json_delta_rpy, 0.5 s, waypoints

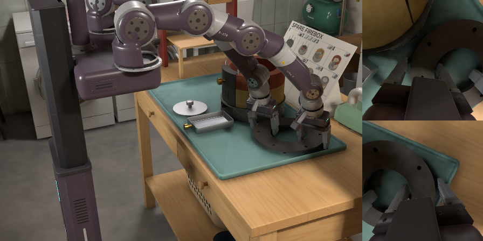R 623 -246 28, 24 15 -96, 53 -85 0, 76. L 526 -91 27, 24 16 -96, 53 -85 0, 76. Base. Camera -237 -1363 792, 30 84 -45, 93 -35 -4

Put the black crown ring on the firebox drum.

{"right": {"position": {"x": 0.2, "y": 0.1, "z": -0.3}, "rotation": {"roll": 0.0, "pitch": -0.1, "yaw": 0.0}, "grip": 0.39}, "left": {"position": {"x": 0.2, "y": -0.3, "z": 0.3}, "rotation": {"roll": 0.1, "pitch": 0.2, "yaw": 0.0}, "grip": 0.45}}
